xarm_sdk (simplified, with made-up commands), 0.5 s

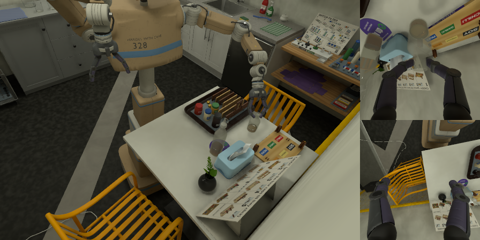R 337 -277 1406, 0 0 -100, 0 100 0, 126, tips 0 -74 146, 0 74 147. L 596 397 1129, 61 -27 -74, 41 91 1, 21, tips 0 19 146, 0 -18 146. Base. Camera 1127 -416 1947, -59 37 -72, 47 88 6
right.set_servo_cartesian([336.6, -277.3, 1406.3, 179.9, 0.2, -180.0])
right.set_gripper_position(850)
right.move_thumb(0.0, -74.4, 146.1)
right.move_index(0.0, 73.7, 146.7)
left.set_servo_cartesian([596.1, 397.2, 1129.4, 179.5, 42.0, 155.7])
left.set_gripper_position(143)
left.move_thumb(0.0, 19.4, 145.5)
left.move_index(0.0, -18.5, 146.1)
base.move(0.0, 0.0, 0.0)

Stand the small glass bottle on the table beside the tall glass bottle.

right.set_servo_cartesian([336.2, -277.3, 1406.4, 179.8, 0.2, -180.0])
right.move_index(0.0, 73.6, 146.8)
left.set_servo_cartesian([510.4, 347.7, 1182.2, 179.9, 41.9, 155.6])
left.set_gripper_position(45)
left.move_thumb(0.0, 4.8, 139.8)
left.move_index(0.0, 3.3, 137.3)
